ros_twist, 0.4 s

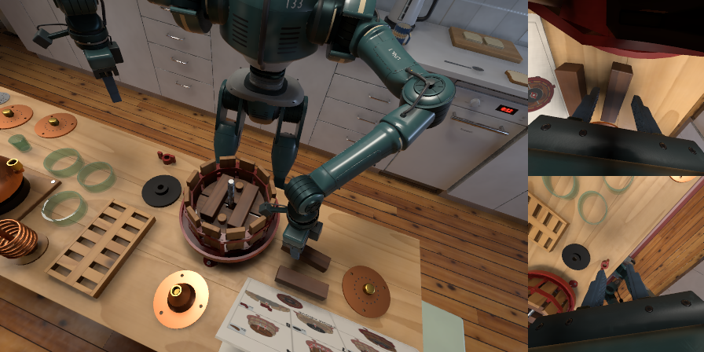R 329 -339 244, 1 -3 -100, -73 -69 1, 34. L 533 205 53, 6 20 -98, -95 30 0, 54. Base. Camera 796 91 653, -60 -2 -80, -18 98 11

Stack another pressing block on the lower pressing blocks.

right_twist: {linear: {x: 0.000, y: 0.000, z: 0.000}, angular: {x: 0.00, y: 0.00, z: 0.00}}
right_gripper: {position: 0.034}
left_twist: {linear: {x: 0.001, y: -0.002, z: -0.058}, angular: {x: 0.01, y: -0.02, z: 0.00}}
left_gripper: {position: 0.014}
cmd_vel: {linear: {x: 0.000, y: 0.000}, angular: {z: 0.000}}
